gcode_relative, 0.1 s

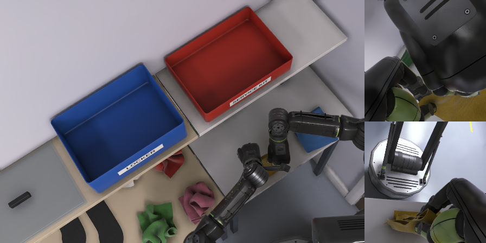R 430 -154 110, 20 -11 -97, -86 46 -23, 0, tips 15 36 124, 20 52 126, 7 50 126, -13 47 122, -27 49 109. L 477 -63 112, 4 -1 -100, -89 46 -4, 0, tips 16 -33 123, 21 -47 125, 5 -46 125, -13 -47 122, -28 -49 109. Base. Camera 50 321 1932, 36 -13 -92, -55 -83 -10

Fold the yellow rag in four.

T1 G91 G1 X-10.2 Y5.1 Z7.1 A-0.2 B-0.7 C-3.2 S0.0
T2 G91 G1 X-5.6 Y2.0 Z7.6 A-0.5 B-0.7 C-3.0 S0.0
